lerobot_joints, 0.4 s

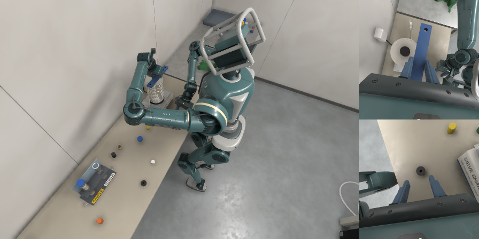R joints 78 28 -115 131 -139 48 40, 259 28 80, 8 52 -85, 98 -17 -2, 50. L joints 101 30 -85 101 -68 69 -20, 432 -15 332, -1 -51 -86, -100 1 1, 29. Torso joints 396. Base. Camera -27 731 1085, 22 -55 -81, -90 -43 4
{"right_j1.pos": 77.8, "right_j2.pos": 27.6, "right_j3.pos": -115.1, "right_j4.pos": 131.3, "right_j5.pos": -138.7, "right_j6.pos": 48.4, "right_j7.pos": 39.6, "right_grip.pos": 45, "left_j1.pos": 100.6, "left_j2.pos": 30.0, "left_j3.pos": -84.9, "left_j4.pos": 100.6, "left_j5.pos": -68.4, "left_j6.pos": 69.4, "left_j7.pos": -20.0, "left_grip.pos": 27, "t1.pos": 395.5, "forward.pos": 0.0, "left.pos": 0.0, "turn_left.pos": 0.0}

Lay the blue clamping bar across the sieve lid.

{"right_j1.pos": 77.8, "right_j2.pos": 27.6, "right_j3.pos": -115.1, "right_j4.pos": 131.3, "right_j5.pos": -138.8, "right_j6.pos": 48.4, "right_j7.pos": 39.6, "right_grip.pos": 45, "left_j1.pos": 99.0, "left_j2.pos": 22.1, "left_j3.pos": -85.2, "left_j4.pos": 87.6, "left_j5.pos": -68.7, "left_j6.pos": 70.5, "left_j7.pos": -25.5, "left_grip.pos": 0, "t1.pos": 395.6, "forward.pos": 0.0, "left.pos": 0.1, "turn_left.pos": 0.0}
